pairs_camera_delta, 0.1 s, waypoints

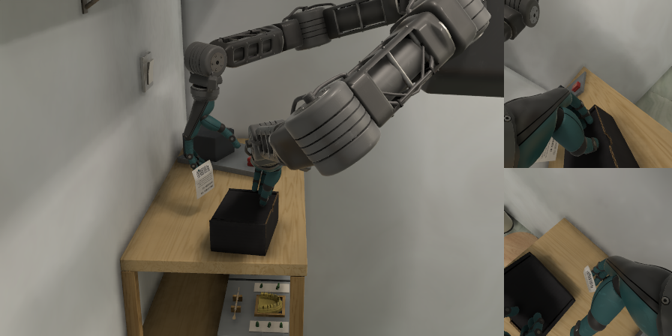R -79 -31 1358, 56 76 32, -83 52 21, 90, tips 15 -3 124, 20 109 121, 4 96 126, -13 96 121. L 29 62 1311, -19 84 51, -17 49 -86, 27, tips 15 -26 125, 21 -68 126, 4 -67 125, -12 -68 122. Base. Camera 1473, -1 -94 -35

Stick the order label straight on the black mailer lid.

R: position x=-3 y=-6 z=+5 rotation rx=+0.1 ry=-0.8 rz=+0.1 grip=-3 thumb thumb_x=+0 thumb_y=+0 thumb_z=+0 index index_x=+1 index_y=-8 index_z=+3 middle middle_x=+0 middle_y=+0 middle_z=+0 ring ring_x=+0 ring_y=+0 ring_z=+0 | L: position x=+0 y=+3 z=+1 rotation rx=+0.4 ry=+0.0 rz=-0.1 grip=+1 thumb thumb_x=+0 thumb_y=+1 thumb_z=+1 index index_x=+0 index_y=+0 index_z=+0 middle middle_x=+0 middle_y=+0 middle_z=+0 | base forward=+0 left=+0 turn_left=+0.0
